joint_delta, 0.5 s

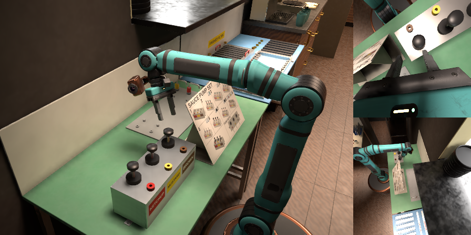R joints -3 -8 101 9 109 22, 488 54 1041, -39 13 -91, 32 95 0, 53. Base. Camera -27 892 1666, 41 -73 -54, -86 -51 3

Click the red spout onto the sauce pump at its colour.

R623540481425434327488 B500500500
